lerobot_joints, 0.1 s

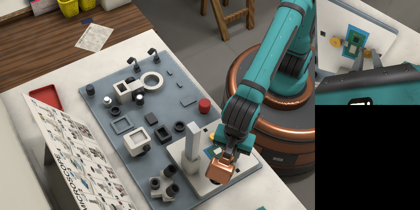R joints -27 9 102 0 68 -8, 656 308 53, 0 0 -100, -58 82 0, 24. Camera 1164 743 1183, -30 -51 -80, -85 53 -2
{"j1.pos": -27.4, "j2.pos": 9.3, "j3.pos": 102.3, "j4.pos": 0.0, "j5.pos": 68.2, "j6.pos": -7.8, "grip.pos": 22}

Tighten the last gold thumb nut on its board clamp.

{"j1.pos": -27.3, "j2.pos": 9.2, "j3.pos": 102.3, "j4.pos": -0.1, "j5.pos": 68.3, "j6.pos": 2.2, "grip.pos": 0}
